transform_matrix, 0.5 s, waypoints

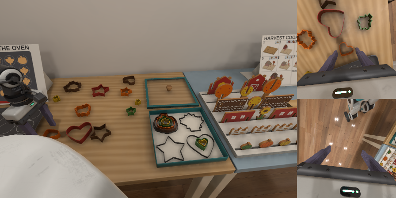R 300 -369 324, 0 0 -100, 56 83 0, 128. L 149 612 45, 0 0 -100, -83 -56 0, 75. Base. Head 40 40. Camera 135 55 528, 58 49 -64, 65 -76 0
right matrix: -0.826 0.563 0.002 0.300 0.563 0.826 -0.001 -0.369 -0.002 0.001 -1.000 0.324; gripper: 0.128
left matrix: 0.556 -0.831 0.000 0.149 -0.831 -0.556 0.000 0.612 0.000 0.000 -1.000 0.045; gripper: 0.075
base: 0.000 0.000 0.000
head: 0.701 0.699

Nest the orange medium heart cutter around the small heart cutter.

right matrix: -0.826 0.563 0.002 0.301 0.563 0.826 -0.001 -0.369 -0.002 0.001 -1.000 0.324
left matrix: 0.558 -0.830 0.002 0.148 -0.830 -0.558 0.001 0.611 0.000 -0.003 -1.000 0.022
head: 0.700 0.699
